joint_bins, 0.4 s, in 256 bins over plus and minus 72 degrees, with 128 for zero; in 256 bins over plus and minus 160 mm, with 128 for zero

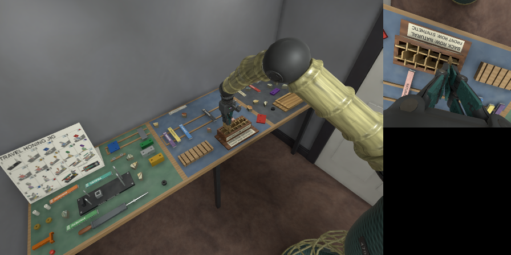R joints 131 5 -43 100 40 -46 -19, 651 -618 142, 0 0 -100, 71 70 0, 3. Torso joints 639. Base. Camera 590 233 954, 23 -67 -71, -97 -21 -11

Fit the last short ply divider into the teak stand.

128 128 128 128 128 129 128 0 128 128 128 128
